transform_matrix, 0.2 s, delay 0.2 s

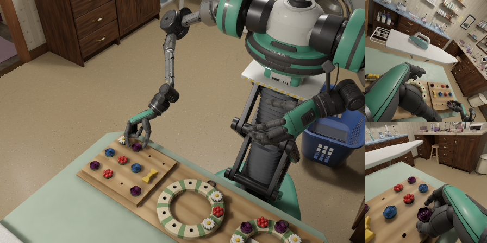R 465 -346 48, 61 31 -73, 46 -89 1, 25, tips 15 19 124, 15 75 125, 6 43 74, -10 40 66, -22 39 60. L 432 76 374, -2 -90 -44, -99 -3 12, 96, tips 15 12 123, 21 -106 124, 4 -106 125, -13 -107 122, -28 -104 102. Camera 1141 282 1021, -61 -39 -69, -54 84 1
right matrix: 0.646 0.464 0.607 0.465 0.344 -0.886 0.311 -0.346 0.682 0.008 -0.732 0.048; gripper: 0.025; thumb: 0.015 0.019 0.124; index: 0.015 0.075 0.125; middle: 0.006 0.043 0.074; ring: -0.010 0.040 0.066; little: -0.022 0.039 0.060
left matrix: 0.126 -0.992 -0.023 0.432 -0.436 -0.035 -0.899 0.076 0.891 0.123 -0.437 0.374; gripper: 0.096; thumb: 0.015 0.012 0.123; index: 0.021 -0.106 0.124; middle: 0.004 -0.106 0.125; ring: -0.013 -0.107 0.122; little: -0.028 -0.104 0.102

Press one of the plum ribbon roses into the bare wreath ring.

right matrix: 0.645 0.464 0.607 0.466 0.345 -0.886 0.311 -0.345 0.682 0.009 -0.731 0.043; gripper: 0.004; thumb: 0.015 0.025 0.124; index: 0.015 0.066 0.126; little: -0.021 0.039 0.060
left matrix: 0.125 -0.992 -0.023 0.432 -0.436 -0.034 -0.900 0.076 0.891 0.123 -0.436 0.374
